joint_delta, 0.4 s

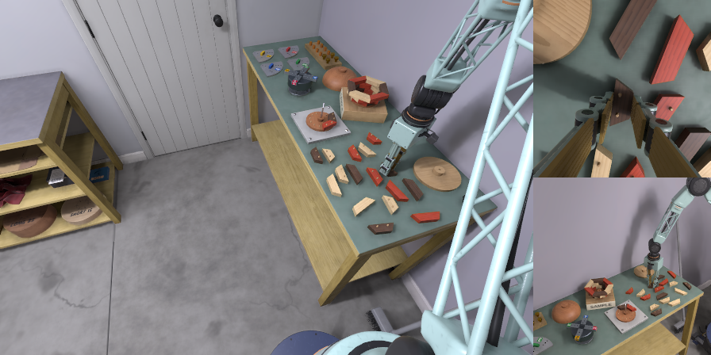R joints 16 50 107 0 23 122, 753 -210 30, 0 0 -100, -67 74 0, 29. Torso joints 222. Base. Camera 55 217 795, 62 6 -78, 9 -100 0

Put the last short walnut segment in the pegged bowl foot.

R500484501500514500491 B500500500
